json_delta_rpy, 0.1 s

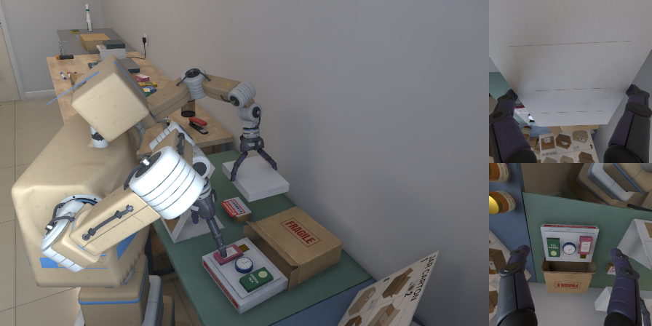R 302 -123 1042, 15 9 -98, -49 87 0, 126, tips 0 -74 146, 0 74 147. L 469 271 984, 11 -22 -97, 92 40 1, 126, tips 0 90 136, 0 -88 137. Base. Camera 302 -856 1684, 10 86 -50, 100 -8 5

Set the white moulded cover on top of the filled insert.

{"right": {"position": {"x": 0.0, "y": -0.3, "z": 0.0}}, "left": {"position": {"x": -5.4, "y": -22.7, "z": 0.1}, "rotation": {"roll": -0.1, "pitch": -0.1, "yaw": 0.6}}}
